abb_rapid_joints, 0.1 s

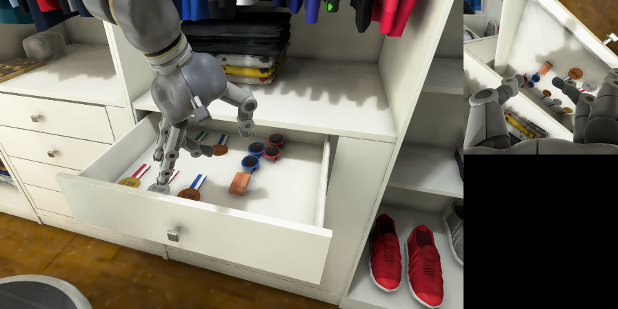R joints 77 51 19 109 122 -2 49, 401 -510 197, 35 -24 -90, -46 80 -39, 55, tips 0 -46 176, 30 123 159, 0 33 177, -30 123 159. Torso joints 749. Camera -23 -671 478, 78 26 -57, 30 -95 -2
MoveAbsJ [77.2,50.7,19.2,108.5,122.0,-1.8,48.8], vmax, fine, tool0;
g_MoveTo 55.2;
Set_thumb [0.0,-45.8,176.0];
Set_index [30.3,122.8,158.8];
Set_middle [0.0,32.7,176.8];
Set_ring [-30.3,122.8,158.8];
Set_torso [748.9];

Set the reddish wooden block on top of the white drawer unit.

MoveAbsJ [81.9,58.0,30.3,99.6,131.8,-19.6,54.1], vmax, fine, tool0;
g_MoveTo 59.8;
Set_thumb [0.0,-43.3,176.4];
Set_index [30.3,124.3,157.3];
Set_middle [0.0,39.7,178.1];
Set_ring [-30.3,124.3,157.3];
